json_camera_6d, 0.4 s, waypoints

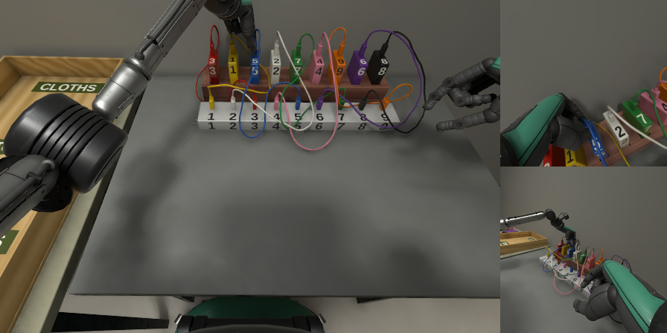R 304 -85 385, -58 43 69, -33 -90 28, 13, tips 15 27 125, 15 67 126, 7 43 74, -10 40 66, -21 39 60. L 7 -304 593, 28 48 83, -3 87 -49, 2, tips 15 -35 124, 16 -58 126, 6 -45 63, -10 -43 56, -22 -41 50. Base. Head 0 48. Camera 461, 0 -55 -83
{"right": {"position": [0.304, -0.085, 0.385], "rotation": [-0.745, 0.062, -0.665, -0.326, -0.903, 0.281], "gripper": 0.013, "thumb": [0.015, 0.027, 0.125], "index": [0.015, 0.067, 0.126], "middle": [0.007, 0.043, 0.074], "ring": [-0.010, 0.040, 0.066], "little": [-0.021, 0.039, 0.060]}, "left": {"position": [0.007, -0.304, 0.593], "rotation": [0.959, -0.116, -0.260, -0.029, 0.869, -0.494], "gripper": 0.002, "thumb": [0.015, -0.035, 0.124], "index": [0.016, -0.058, 0.126], "middle": [0.006, -0.045, 0.063], "ring": [-0.010, -0.043, 0.056], "little": [-0.022, -0.041, 0.050]}, "base": [0.000, 0.000, 0.000], "head": [-0.001, 0.836]}

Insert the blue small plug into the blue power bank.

{"right": {"position": [0.304, -0.086, 0.386], "rotation": [-0.745, 0.061, -0.665, -0.326, -0.903, 0.282], "gripper": 0.013, "thumb": [0.015, 0.027, 0.125], "index": [0.015, 0.066, 0.126], "middle": [0.006, 0.043, 0.074], "ring": [-0.010, 0.040, 0.066], "little": [-0.021, 0.039, 0.060]}, "left": {"position": [0.008, -0.299, 0.600], "rotation": [0.959, -0.142, -0.244, -0.004, 0.858, -0.514], "gripper": 0.000, "thumb": [0.017, -0.055, 0.117], "index": [0.020, -0.038, 0.117], "middle": [0.006, -0.045, 0.064], "ring": [-0.010, -0.043, 0.056], "little": [-0.022, -0.042, 0.050]}, "base": [0.000, 0.000, 0.000], "head": [-0.003, 0.833]}
